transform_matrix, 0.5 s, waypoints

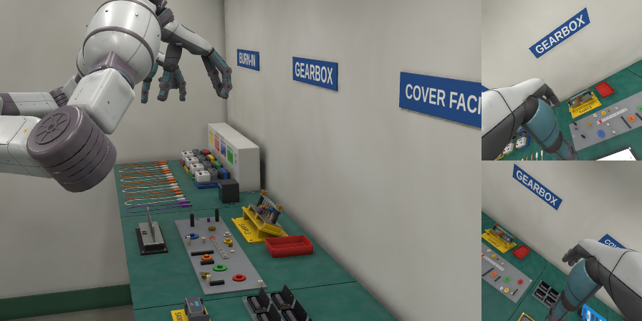R 630 -290 541, 0 0 -100, 100 0 0, 119, tips 21 -14 152, 30 130 154, 6 130 155. L 679 244 473, 0 0 -100, -100 1 0, 72, tips 22 7 153, 22 -116 155, 8 -54 93. Base. Camera 266 -1655 691, 32 92 -22, 94 -34 -2
right matrix: 0.001 1.000 0.002 0.630 1.000 -0.001 0.003 -0.290 0.003 0.002 -1.000 0.541; gripper: 0.119; thumb: 0.021 -0.014 0.152; index: 0.030 0.130 0.154; middle: 0.006 0.130 0.155
left matrix: -0.014 -1.000 -0.005 0.679 -1.000 0.014 -0.003 0.244 0.003 0.005 -1.000 0.473; gripper: 0.072; thumb: 0.022 0.007 0.153; index: 0.022 -0.116 0.155; middle: 0.008 -0.054 0.093
base: 0.000 0.000 0.000

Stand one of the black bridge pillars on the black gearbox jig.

right matrix: 0.000 1.000 0.001 0.630 1.000 0.000 0.000 -0.289 0.000 0.001 -1.000 0.539
left matrix: -0.102 -0.995 0.012 0.697 -0.995 0.102 -0.006 0.257 0.005 -0.012 -1.000 0.412; gripper: 0.043; thumb: 0.022 -0.012 0.152; index: 0.024 -0.095 0.140
